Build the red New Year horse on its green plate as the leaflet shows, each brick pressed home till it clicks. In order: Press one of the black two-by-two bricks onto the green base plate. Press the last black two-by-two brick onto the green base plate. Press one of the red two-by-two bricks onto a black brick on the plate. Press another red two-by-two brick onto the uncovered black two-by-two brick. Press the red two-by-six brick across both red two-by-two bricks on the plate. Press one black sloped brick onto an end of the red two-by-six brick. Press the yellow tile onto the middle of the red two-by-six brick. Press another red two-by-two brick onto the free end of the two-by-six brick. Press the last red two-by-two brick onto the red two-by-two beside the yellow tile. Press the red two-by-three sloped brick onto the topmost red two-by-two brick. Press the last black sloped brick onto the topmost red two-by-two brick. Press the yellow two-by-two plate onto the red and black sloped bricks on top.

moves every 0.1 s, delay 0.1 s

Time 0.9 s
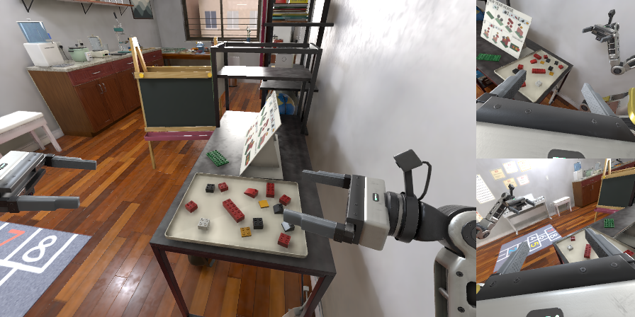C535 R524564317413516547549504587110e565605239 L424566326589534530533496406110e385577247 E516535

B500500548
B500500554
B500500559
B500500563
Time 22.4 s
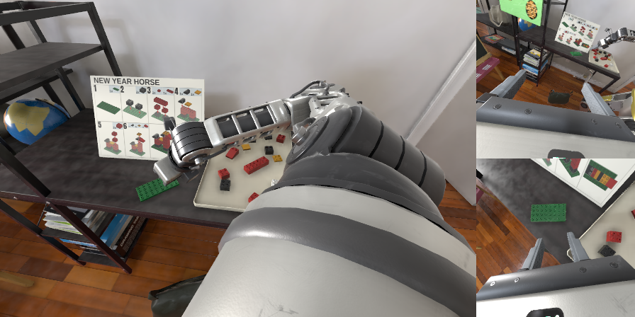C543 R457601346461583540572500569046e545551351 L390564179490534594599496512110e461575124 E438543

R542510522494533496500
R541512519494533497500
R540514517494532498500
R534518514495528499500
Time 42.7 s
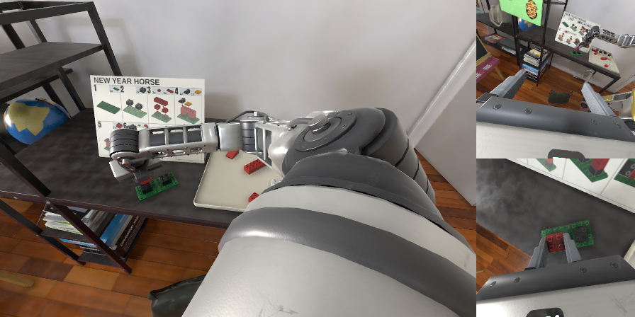C543 R423617356475588539584500555030e509568346 L390564179490534594599496512110e461575124 E438543

R499507500
R501503500
hold
hold
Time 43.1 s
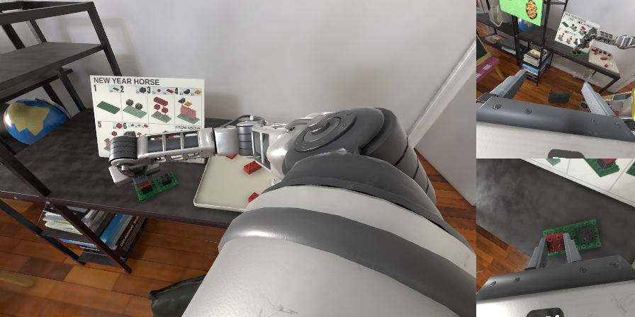C543 R422620356474588539583500555030e508570345 L390564179490534594599496512110e461575124 E438543

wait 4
R499502501
R499503501
R499504500
R499504500
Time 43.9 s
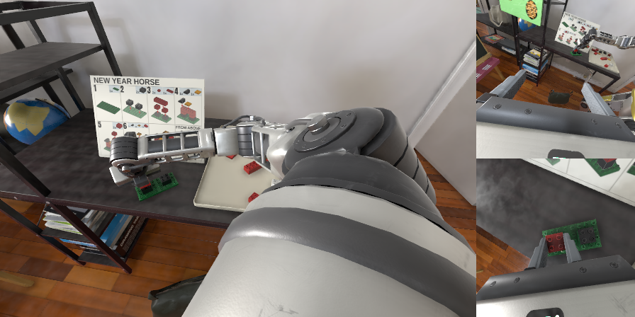C543 R422621356474588539583500555030e508570345 L390564179490534594599496512110e461575124 E438543

R500504500
R500504500
R500505500
R500507500
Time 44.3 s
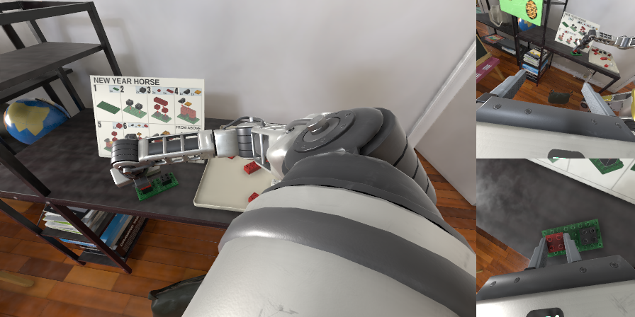C543 R422622356474588539583500555030e508570345 L390564179490534594599496512110e461575124 E438543

R500509500500500499500
R500511500499500498500
R500510500
hold
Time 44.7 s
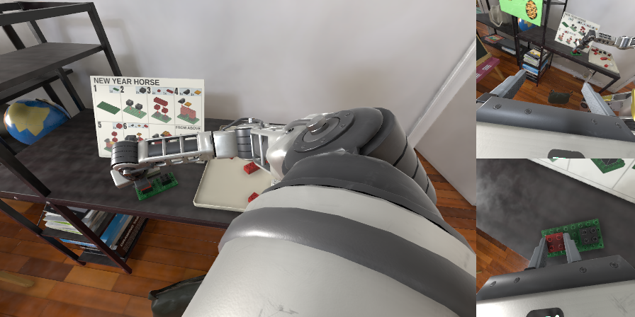C543 R421623357474588539583500555030e507571345 L390564179490534594599496512110e461575124 E438543

hold
R501505500499500499510
R500501500500500500515
R499497501
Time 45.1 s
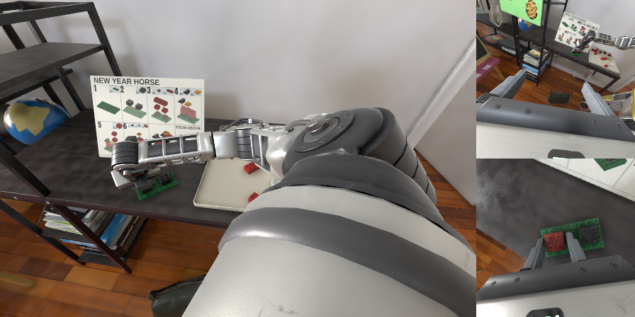C543 R422624356475589539583500555046e507571344 L390564179490534594599496512110e461575124 E438543

R500495500
R500492500
R500485500
R504474500500501500500
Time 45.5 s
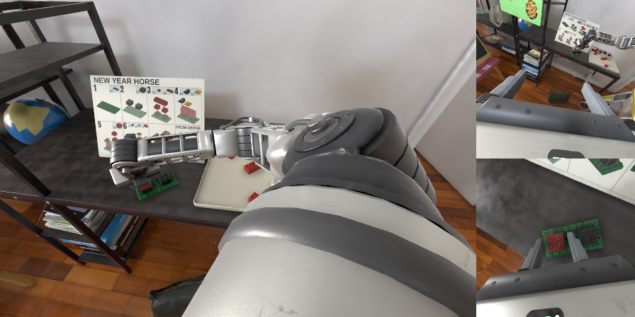C543 R422621356474588539583500555045e507570345 L390564179490534594599496512110e461575124 E438543

R509467500500503500500
R522471501499506500500
R536480500499510499500
R551488500499516499500
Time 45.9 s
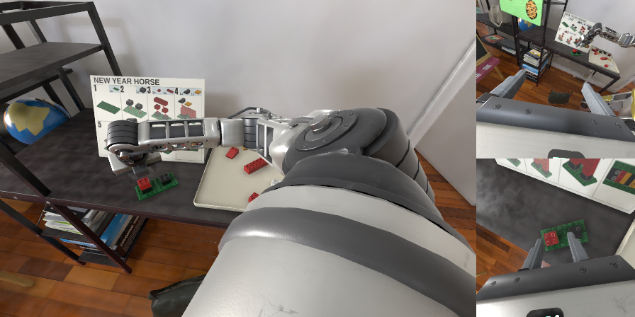C543 R428609357477588540587500550045e511566348 L390564179490534594599496512110e461575124 E438543

R562494499498520499500
R568498498498523499500
R569500496498524499500
R569502494498526499500
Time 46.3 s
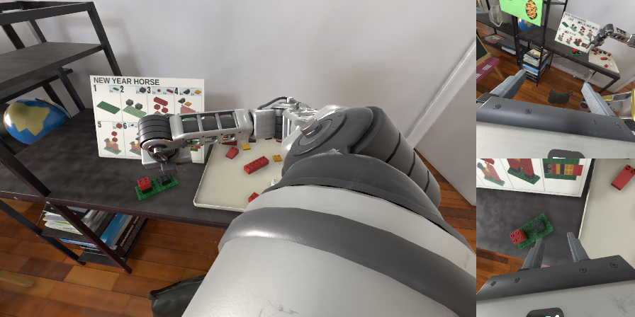C543 R454607356490589543598500522045e527562351 L390564179490534594599496512110e461575124 E438543

R570504492498528499500
R570505490498530499500
R568506488498532500500
R565508486499532500500
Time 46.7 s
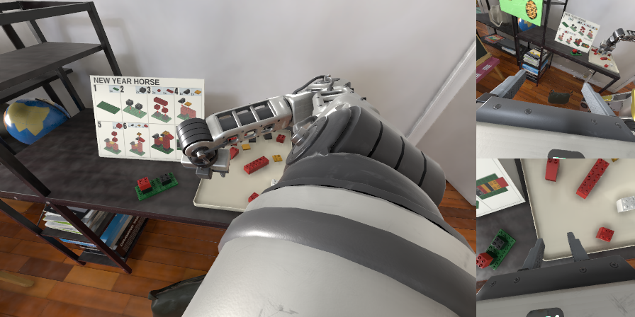C543 R484608353508591542598500481045e546549351 L390564179490534594599496512110e461575124 E438543

R560511484499531500500
R549514486499526500500
R537517489499520500500
R523522493499513499500
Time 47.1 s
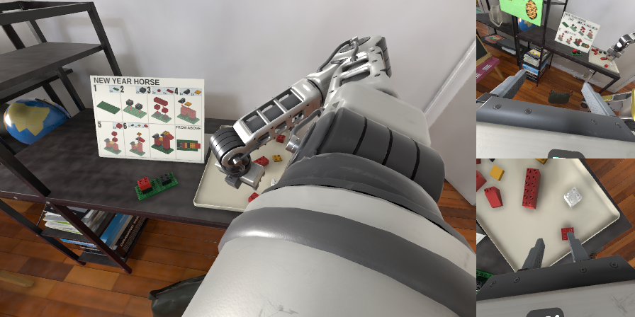C543 R507613347523591535583501443045e555531350 L390564179490534594599496512110e461575124 E438543

R512524496499506499500
R504519499499502500500
R501511499
hold
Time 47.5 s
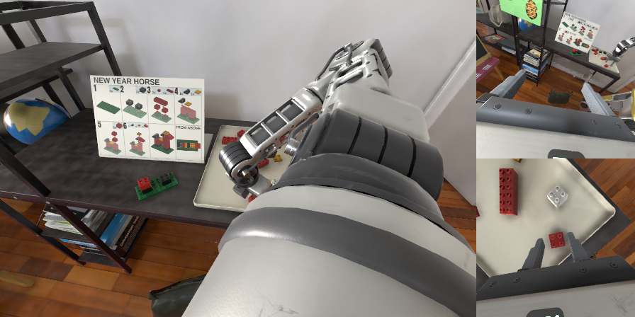C543 R512621345526591531577500436045e555533350 L390564179490534594599496512110e461575124 E438543

hold
hold
R500509500
R501517500
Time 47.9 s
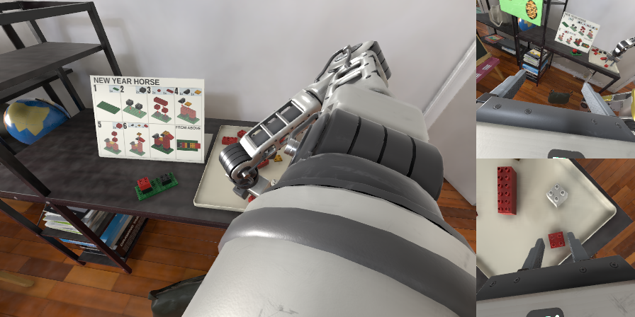C543 R512622345526591531577500436045e555534350 L390564179490534594599496512110e461575124 E438543

R501517500
R500512500
R500506500
R500502500
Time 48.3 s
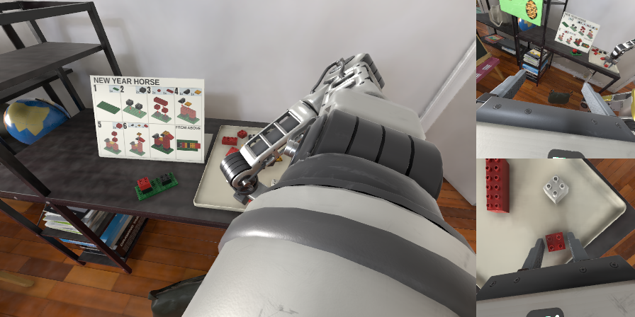C543 R512629345526591531577500436045e554539350 L390564179490534594599496512110e461575124 E438543

hold
R500500500
R500500500500500500460
R500500500500500500460
R500500500500500500462
hold
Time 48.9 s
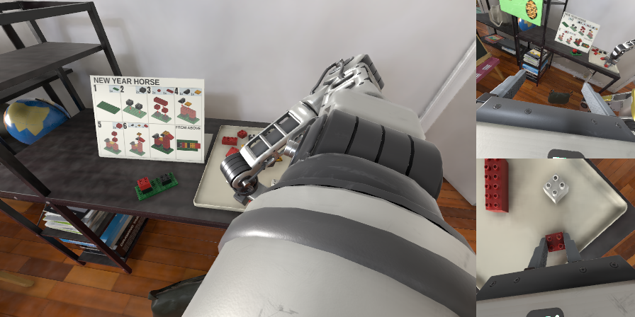C543 R512629345526591531577500436031e554539350 L390564179490534594599496512110e461575124 E438543

R500499500
R500492500
R498483501
R492476502500497500500
R483474505500493500500
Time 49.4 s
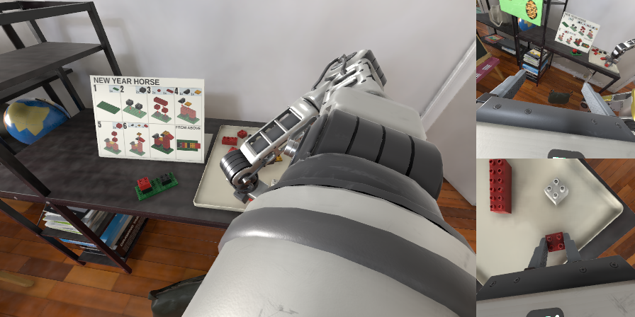C543 R512625345526591531577500436030e554537350 L390564179490534594599496512110e461575124 E438543

R469479509500486500500
R454486513500479500500
R440492517501472500500e479542503
R431496519501468500500e471543503
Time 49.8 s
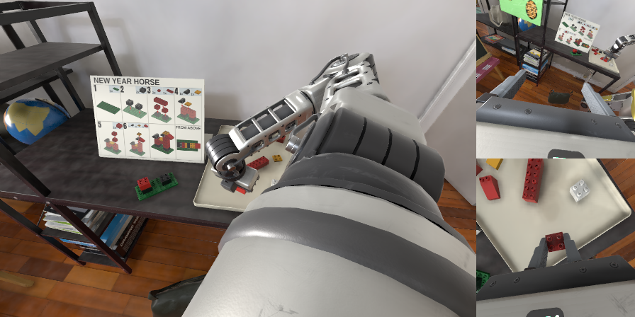C543 R499616349519592535588500453030e552540350 L390564179490534594599496512110e461575124 E438543

R428498520500466500500
R428500519500465501500
R428501519500464501500
R430502518501464501500
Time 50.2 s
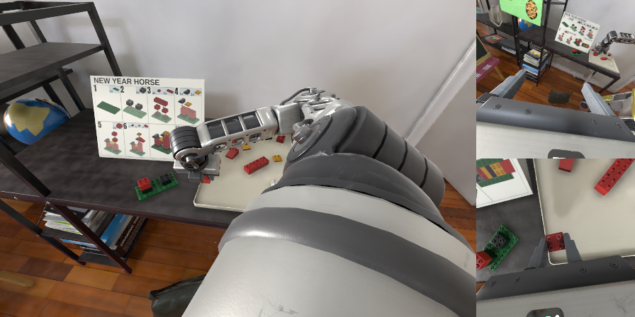C543 R469615357501592540600499500030e539557351 L390564179490534594599496512110e461575124 E438543

R436503516501468501500
R446504513500473501500
R461508509500480501500
R475512506500487501500
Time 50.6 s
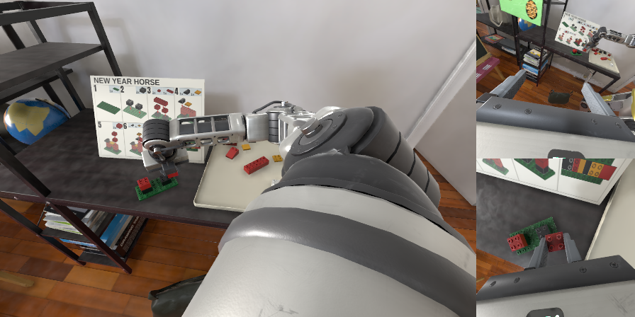C543 R442616363482592536589500545030e523564350 L390564179490534594599496512110e461575124 E438543

R489512503500493500500
R497508501
R500504501
hold
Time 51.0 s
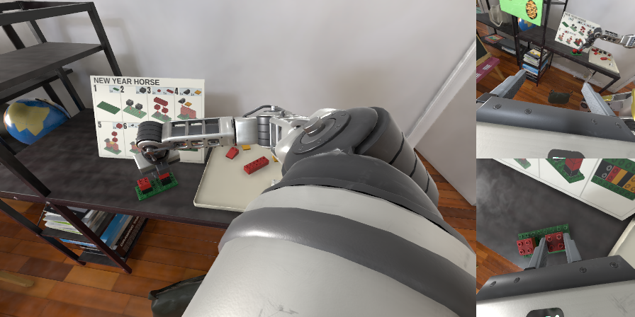C543 R435620365478592534583500556030e519566349 L390564179490534594599496512110e461575124 E438543

R501501500
hold
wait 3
R500501500500501500500
R500503500
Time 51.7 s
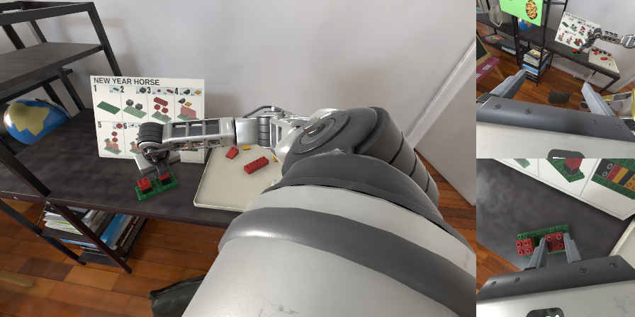C543 R435621365478591534583500556030e519566349 L390564179490534594599496512110e461575124 E438543

R500504500
R500503500
R500503500
R500504500
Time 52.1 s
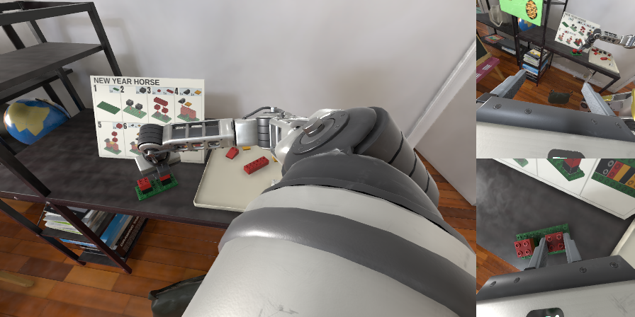C543 R435622365478591534584500555030e519566349 L390564179490534594599496512110e461575124 E438543

R500506500
R500507500
R500509500
R500511500499500499500
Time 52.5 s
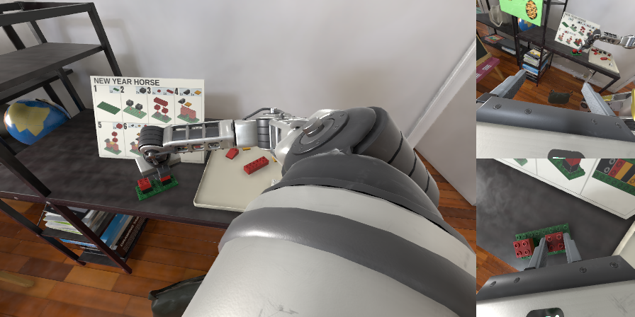C543 R435623365478591534584500555030e519567349 L390564179490534594599496512110e461575124 E438543

R500509499
hold
hold
R500505500499500499510
R500501500500500500515
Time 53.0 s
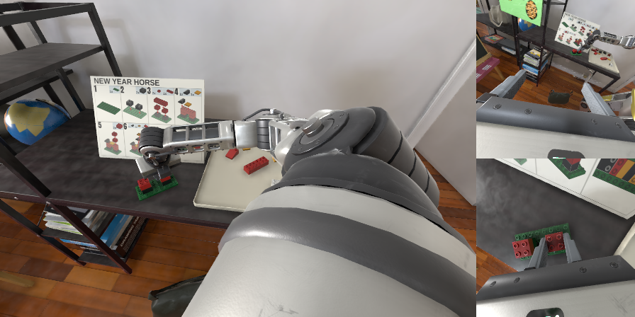C543 R435624365478591534584500555030e519567349 L390564180490533594599496512110e461575124 E438543

R500500500
R500496500
R500490500
R500483501
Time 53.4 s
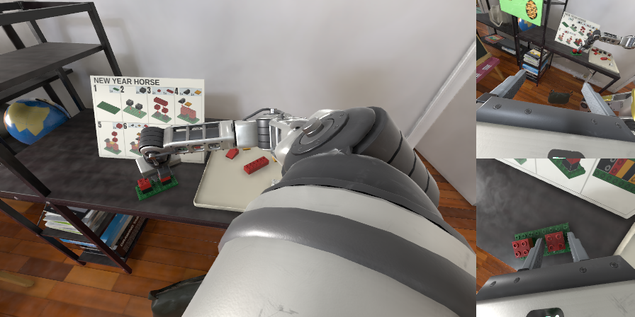C543 R435623365478591534584500555045e519567348 L390564179490534594599496512110e461575124 E438543

R504474502500503500500
R511470502500507500500
R523476505501515500500
R535485508501523500500
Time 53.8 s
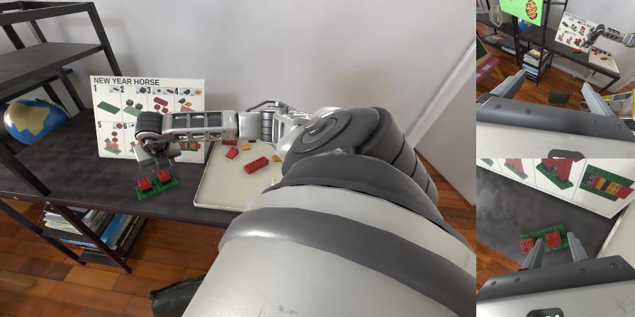C543 R438612366480591536587500548045e521564350 L390564179490534594599496512110e461575124 E438543

R547493510501529500500
R556497512501533500500e530484504
R564501514501535500500
R567503516502536500500
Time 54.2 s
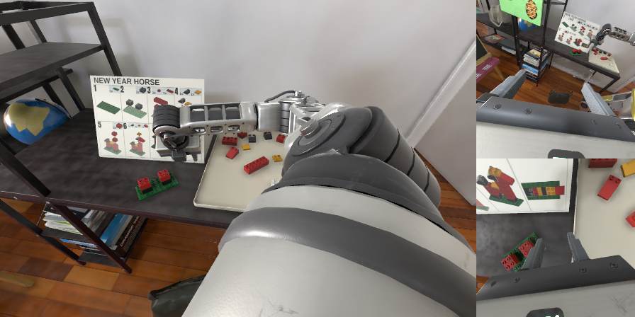C543 R460609371497590543600500506045e531558352 L390564179490534594599496512110e461575124 E438543

R569504517502536499500
R570504517501536499500
R570505516501536499500
R567506514501534499500
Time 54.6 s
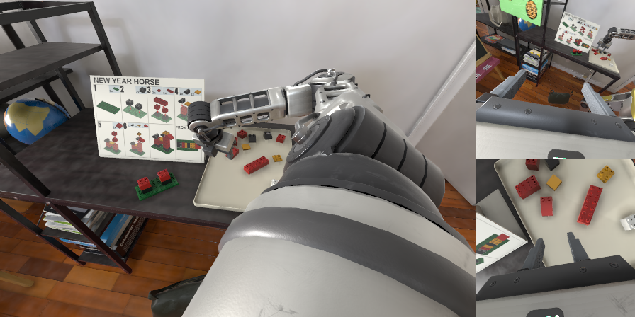C543 R490611378520589540589500454045e547546352 L390564179490534594599496512110e461575124 E438543

R558509512501530499500
R548512510501525499500
R532518507501517499500
R518522504500510499500
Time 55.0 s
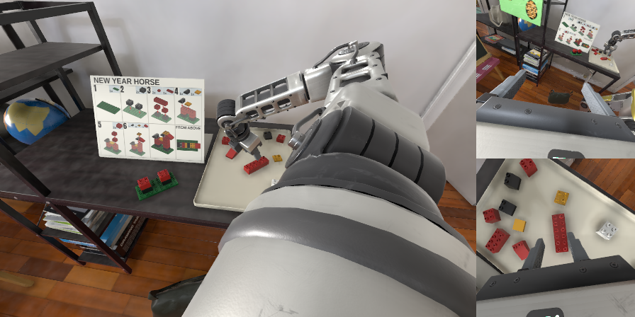C543 R513615383536588530563500422045e554533350 L390564179490534594599496512110e461575124 E438543

R507518501
R502511500500501500500
R500505500
hold
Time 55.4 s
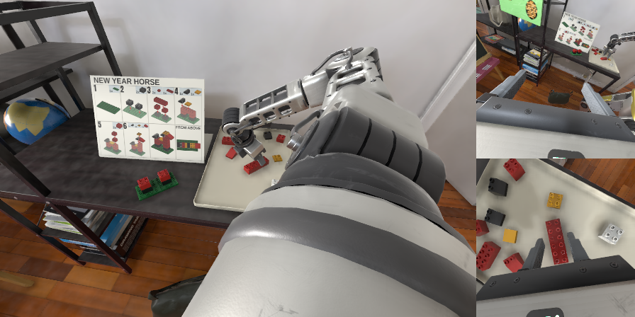C543 R516622384538588527558500419045e554536350 L390564179490534594599496512110e461575124 E438543

hold
hold
R500508500
R500516501
R500518501
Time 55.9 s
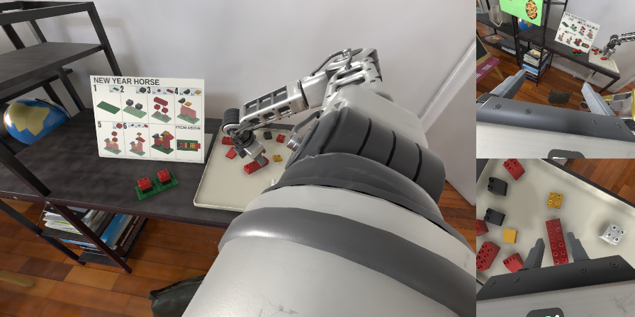C543 R516623384538588528558500419045e554537350 L390564179490534594599496512110e461575124 E438543

R500513500
hold
hold
R499500500
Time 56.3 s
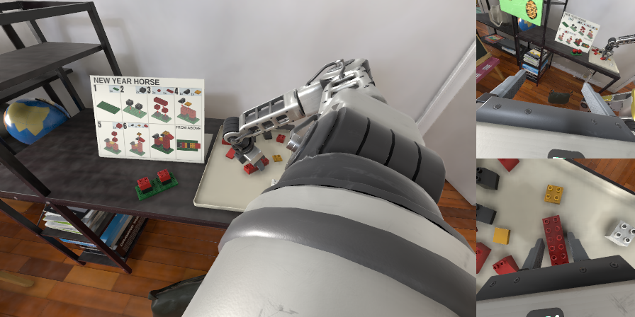C543 R516629384538588528558500419045e552541350 L390564179490534594599496512110e461575124 E438543

hold
R500500500500500500460
R500500500500500500460
R500500500500500500462
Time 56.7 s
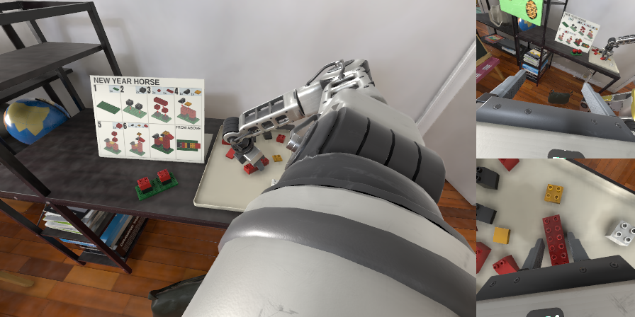C543 R516629384538588528558500419038e552541350 L390564179490534594599496512110e461575124 E438543

hold
R500499500
R500492500
R499484500500498500500
R493479500500493500500
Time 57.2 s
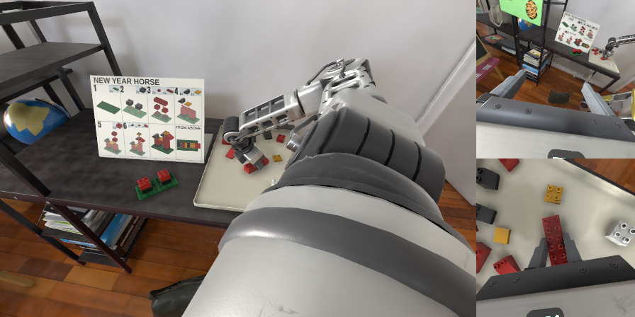C543 R516627384538588528558500419030e553540350 L390564179490534594599496512110e461575124 E438543

R486478499499487500500
R477481499499478501500
R469486498499470501500
R465491497499466501500
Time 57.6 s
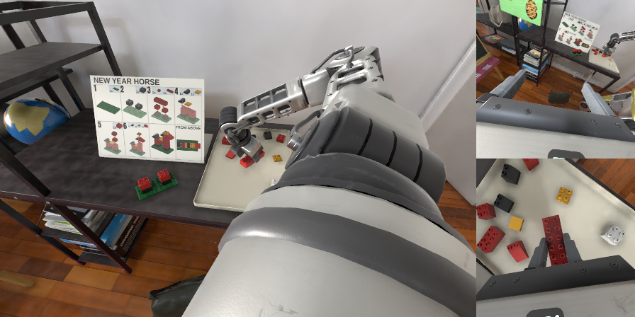C543 R510619384532589534573500432030e554535350 L390564179490534594599496512110e461575124 E438543

R463494496499465501500
R463495495499465501500
R462495495498465501500
R462495495499465500500
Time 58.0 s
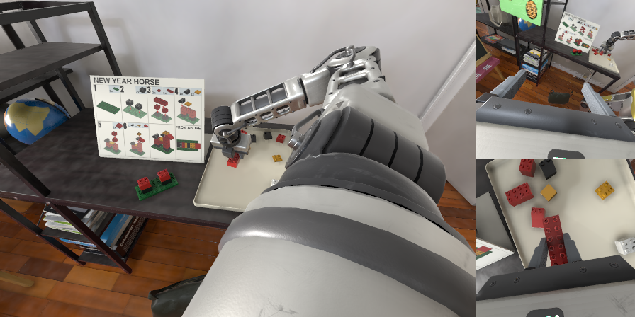C543 R495615382510590543597500477030e554535350 L390564179490534594599496512110e461575124 E438543

R463496494499465500500
R463497492499464500500
R464497492499464500500
R464497491500465500500
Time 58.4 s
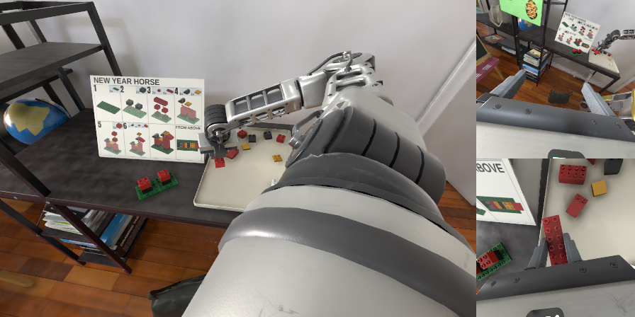C543 R478614379488590541596500529030e552538351 L390564179490534594599496512110e461575124 E438543

R464497491500465500500
R464497491500464500500
R465497491500464501500
R466497490500464501500
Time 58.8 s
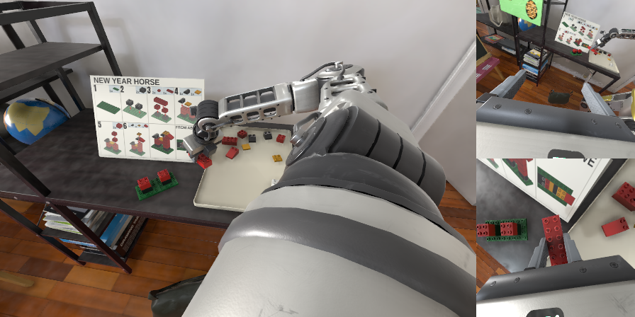C543 R463612375469591529568500573030e549544351 L390564179490534594599496512110e461575124 E438543

R466498489501464501500e483514503
R466498489501464501500
R468498489500464501500
R469499489500464501500
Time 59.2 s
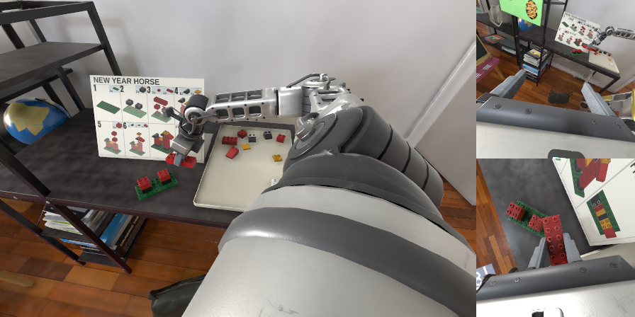C543 R448611371458590510522500598030e542550352 L390564179490534594599496512110e461575124 E438543

R469499489501465502500
R470500489500466502500
R473502490500468502500
R479506492500474502500
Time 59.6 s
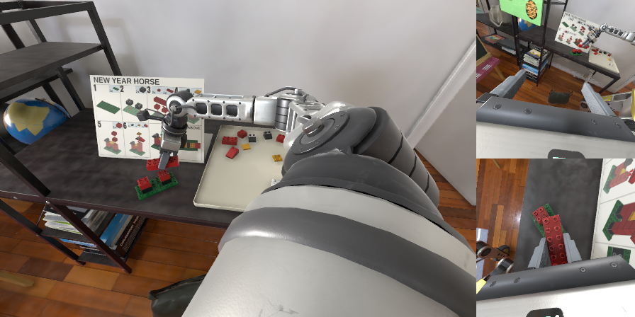C543 R435611366457589487471500596030e528558352 L390564179490534594599496512110e461575124 E438543

R486509494500482501500
R493509497500491500500
R498507500501497500500
R500504501
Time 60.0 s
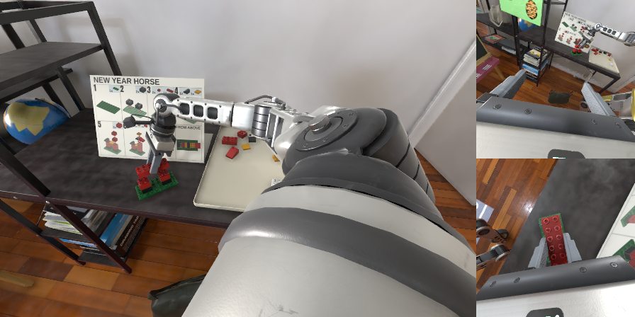C543 R428614363461588474446500584030e517562351 L390564179490534594599496512110e461575124 E438543

hold
hold
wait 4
R500501497
R500501493
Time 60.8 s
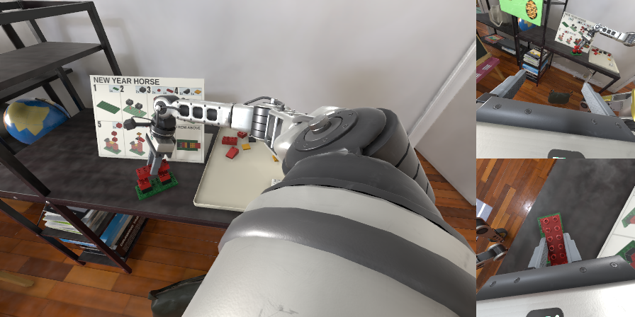C543 R428615363461588475445500584030e517562350 L390564179490534594599496512110e461575124 E438543

R499502492
R499502493
R499501494
R500501497
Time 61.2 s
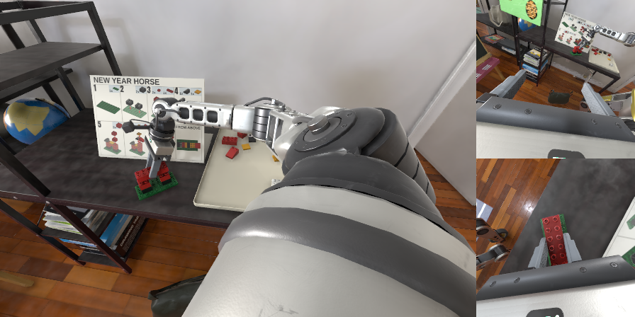C543 R428616360461588475445500584030e517563350 L390564179490534594599496512110e461575124 E438543

R500502499
R500504500
R500504500
R500504500
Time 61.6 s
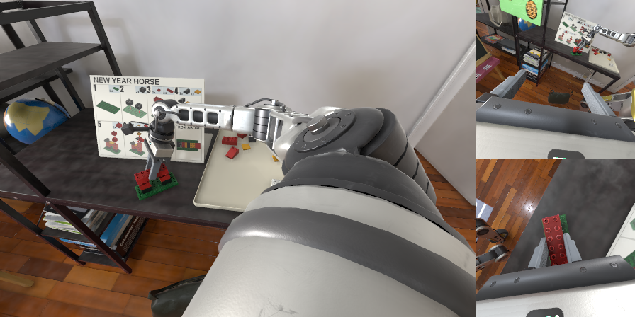C543 R428617359461588475445500584030e518563350 L390564179490534594599496512110e461575124 E438543

R500505500
R500507500
R500510500499500499500
R500513500499500498500
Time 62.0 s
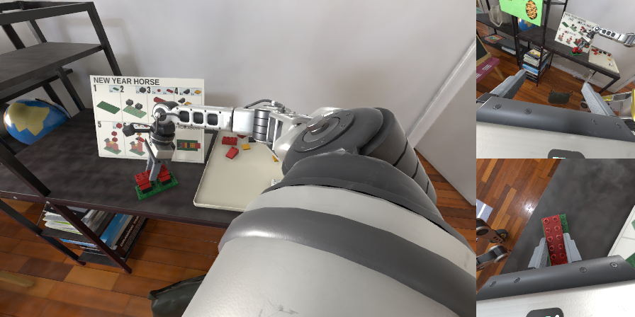C543 R428618360460588475445499584030e517563350 L390564179490534594599496512110e461575124 E438543

R500515500
R500516500501500498500
hold
R501516500500500497500
